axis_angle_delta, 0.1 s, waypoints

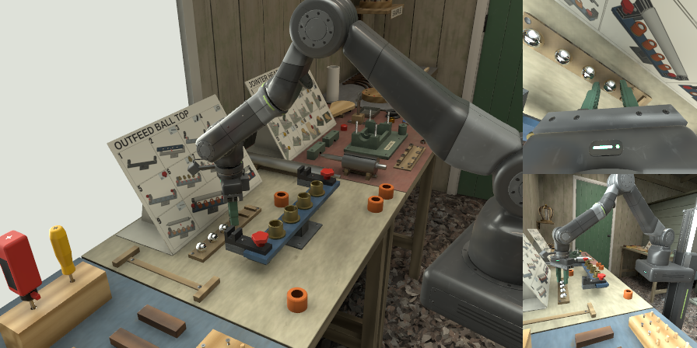R 660 160 32, 0 0 -100, 81 -59 0, 36. Base. Camera -100 785 633, 65 -62 -44, -71 -70 -4

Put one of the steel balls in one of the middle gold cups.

position: 0.0 0.0 0.1; rotation: -0.03 0.04 -1.00 0.4; gripper: 1.5
base: 0.0 -0.1 0.0
